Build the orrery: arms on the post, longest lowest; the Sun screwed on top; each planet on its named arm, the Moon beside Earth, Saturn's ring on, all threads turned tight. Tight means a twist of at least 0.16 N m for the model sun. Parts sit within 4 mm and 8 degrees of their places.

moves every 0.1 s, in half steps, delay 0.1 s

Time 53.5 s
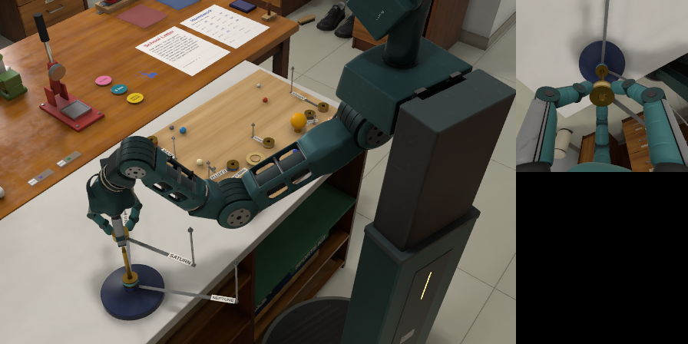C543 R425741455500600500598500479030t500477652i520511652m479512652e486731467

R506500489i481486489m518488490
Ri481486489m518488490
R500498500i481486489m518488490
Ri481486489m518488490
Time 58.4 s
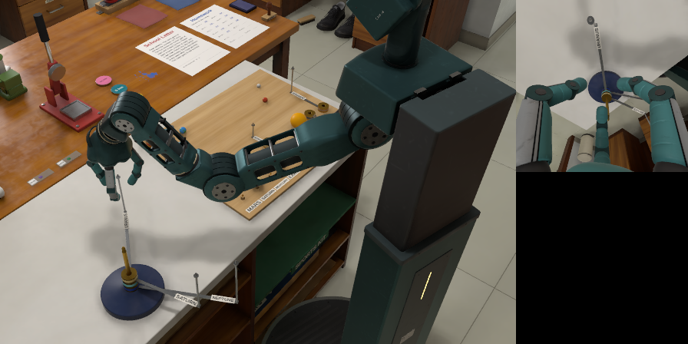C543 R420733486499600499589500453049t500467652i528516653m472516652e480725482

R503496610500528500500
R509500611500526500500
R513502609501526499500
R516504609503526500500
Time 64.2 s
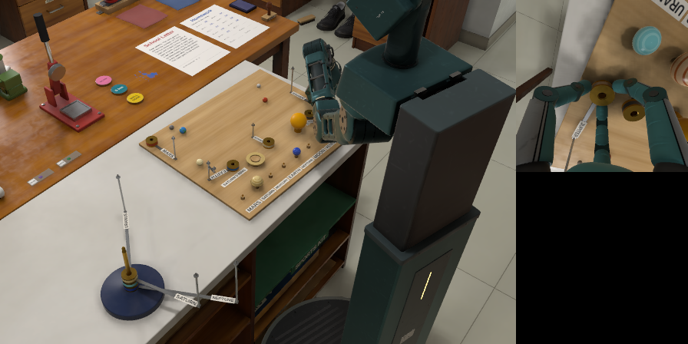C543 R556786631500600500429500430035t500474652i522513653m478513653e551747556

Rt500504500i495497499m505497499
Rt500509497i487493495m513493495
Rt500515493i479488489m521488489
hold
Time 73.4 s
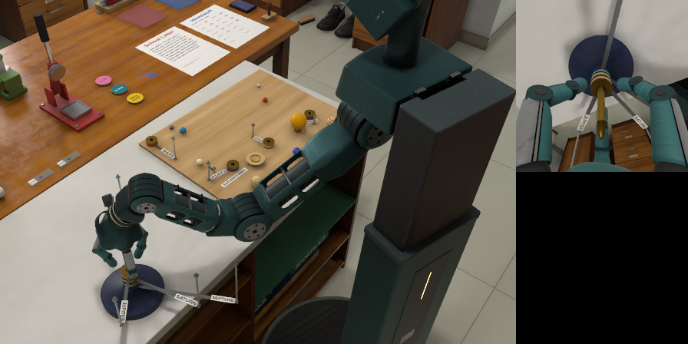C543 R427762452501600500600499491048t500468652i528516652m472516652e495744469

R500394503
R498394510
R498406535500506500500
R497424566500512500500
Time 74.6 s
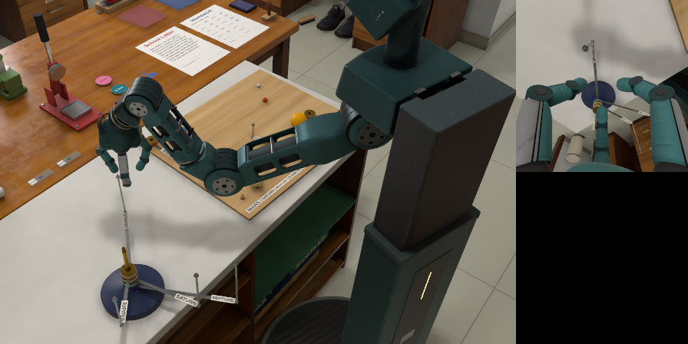C543 R424733497498600500593502463048t500468652i528516652m472516652e481728490

R493528606501518501500
R492528605501518501500
R491530603501520501500
R494532603501520501500
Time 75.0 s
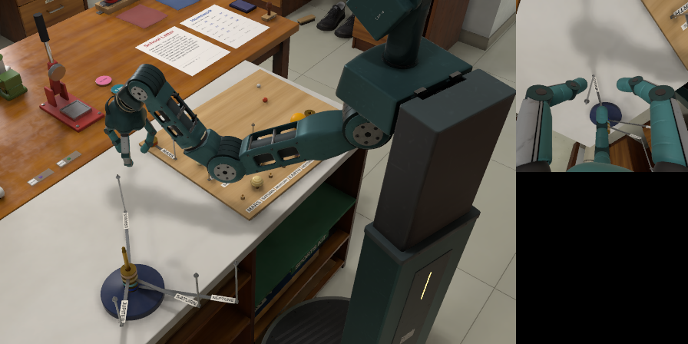C543 R422739520497600500587503450048t500468652i528516652m472516652e483731503

R494534603500518503500
R494534603501516504500
R495536602503516503500
R496538600501516501500
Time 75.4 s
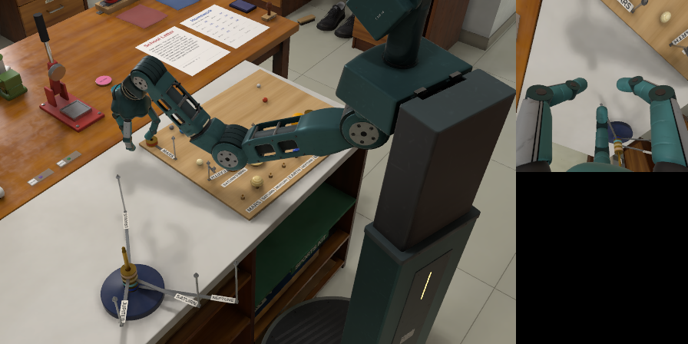C543 R420746543496600501579504439048t500468652i528516652m472516652e486731514

R498538602501516501500
R498540602503514503500
R499542598503514503500
R501544593501514501500
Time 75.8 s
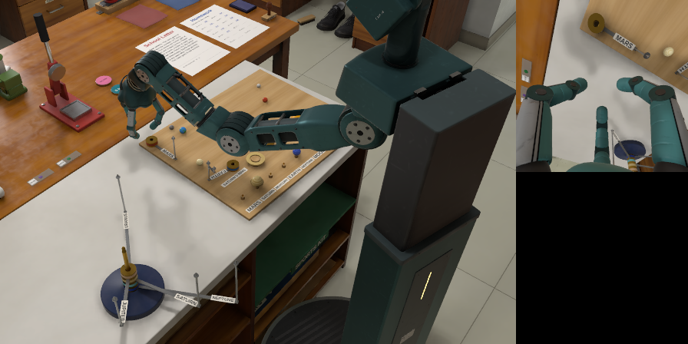C543 R420755565495600502572505430048t500468652i528516652m472516652e488729525

R501540582501512501500
R503538569503510503500
R502536554503508503500
R502534540501506501500
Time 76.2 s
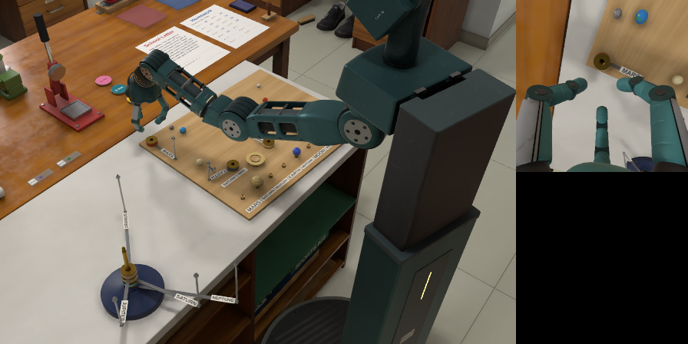C543 R421764582495600503565506424048t500468652i528516652m472516652e490724533

R501528524
R500522511
R500512503
hold
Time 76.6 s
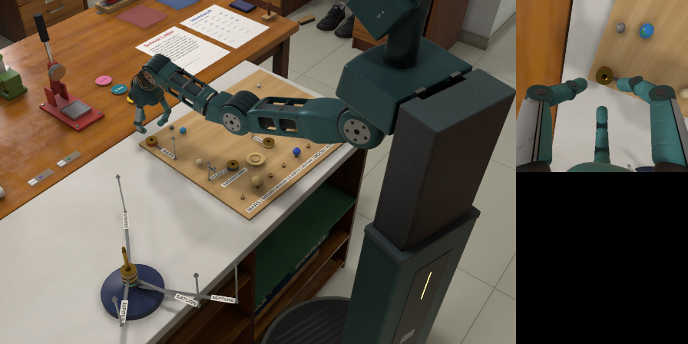C543 R421770586494600503564506423048t500468652i528516652m472516652e490721535

hold
R500516500
R500534500500502500500
R500546500
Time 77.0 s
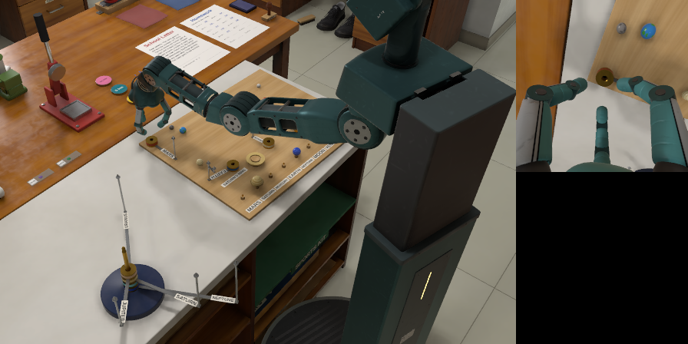C543 R421772586494600503564506423048t500468652i528516652m472516652e491722535

R500546500
R501544501
R501540501
R500530500501500501500
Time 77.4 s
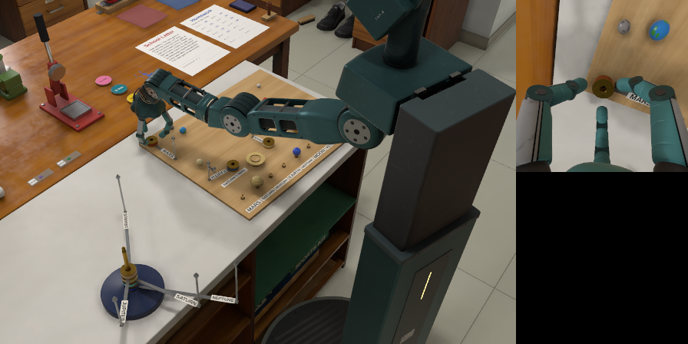C543 R421782587495600504563506423048t500468652i528516652m472516652e491722535

R499520499
R500512500
hold
R500500500
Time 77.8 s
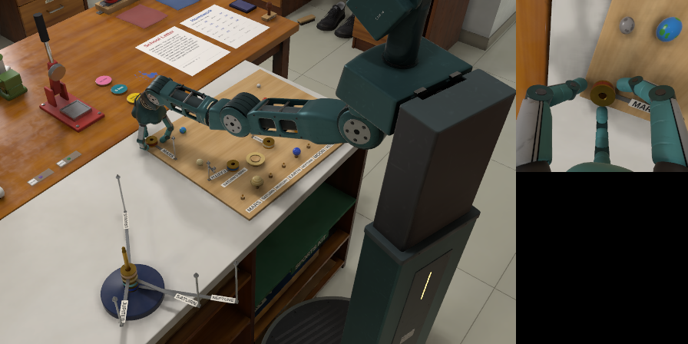C543 R421786587494600504563507423048t500468652i528516652m472516652e491722535

hold
Rt500503500i498499500m502499500
Rt500508500i494496500m507496500
Rt500503500i498499500m502499500
Rt500505498i494496498m507496497
Rt500510496i486492495m514492494
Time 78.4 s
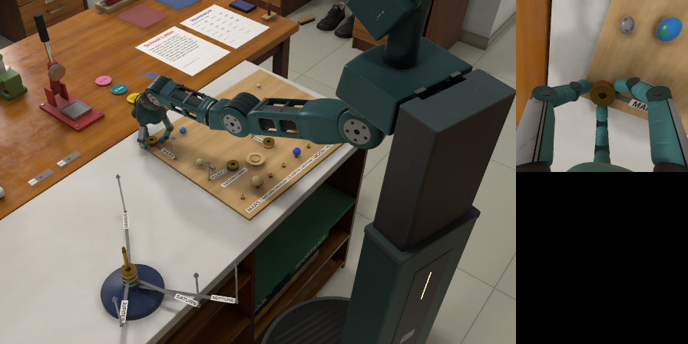C543 R421786586494600504563507423039t500473652i524514652m476514653e491722535

Rt500501501i500500501m501499501
Rt500499501i500500501m500500501
Rt500505498i492495497m508496497
Rt500512495i484491492m516491492
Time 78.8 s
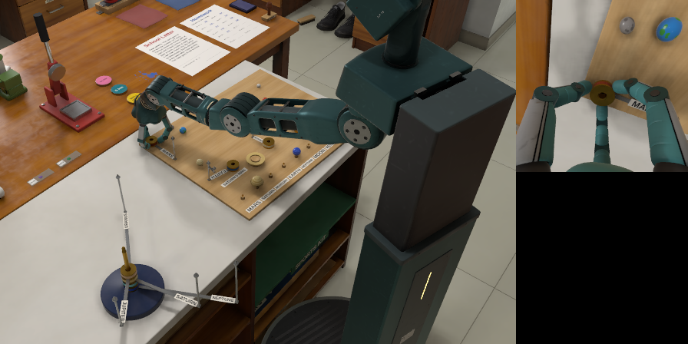C543 R421786586494600504563507423035t500475652i523513652m478513652e491722535

Rt500514494i482490491m518490491
Ri483490491
hold
hold
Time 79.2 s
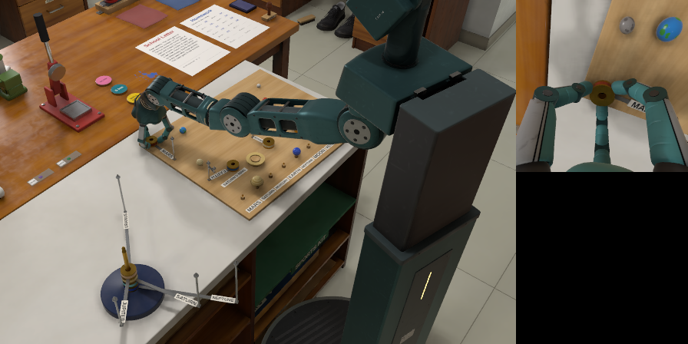C543 R421786586494600504563507423031t500477651i521512651m480512651e491722535

R500496500
R500486500e500486500
R500470500e500468500
R500454500e500456500
R501446499e500458500
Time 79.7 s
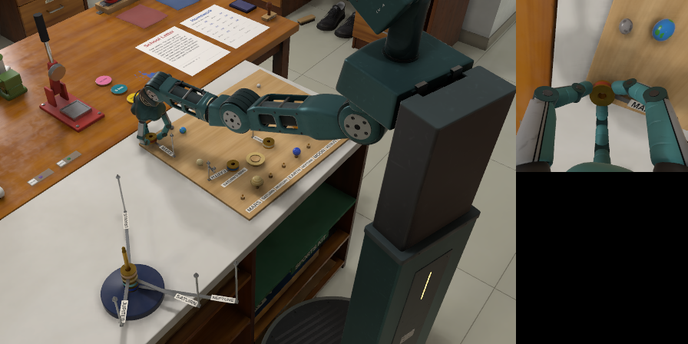C543 R421782587494600504563507423031t500477651i521512651m480512651e491719535

R501442499e501460499
R500446500e500458500
R500454500e499456501
R501456501e499456501
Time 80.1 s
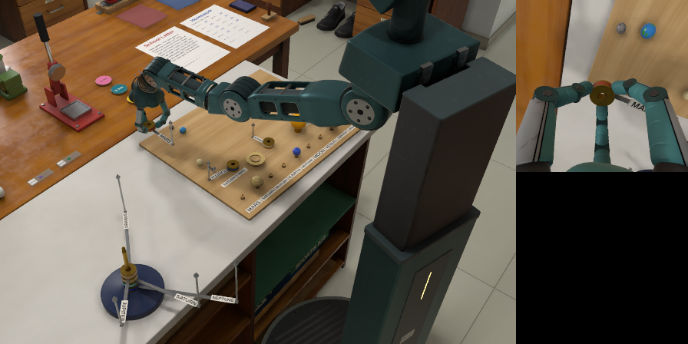C543 R421770586494600504563507423031t500477651i521512651m480512651e491710535

R501460501e500456500
R500458500e500456500
R500456500e500458500
R500458500e500458500
